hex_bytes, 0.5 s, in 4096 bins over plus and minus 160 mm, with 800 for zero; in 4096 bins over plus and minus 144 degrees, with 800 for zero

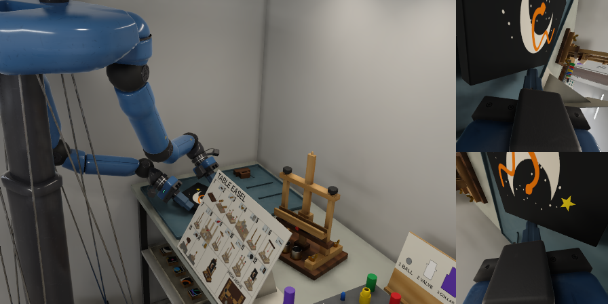R -9 898 1707, 56 73 -40, -60 69 41, 0. L -116 902 1565, 79 54 -30, 44 -83 -34, 0. Base. Camera 943, 1 40 92, 100 -3 0

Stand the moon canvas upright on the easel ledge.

72363977C74F87389AFED9948CA69688076B89EFFF800800800
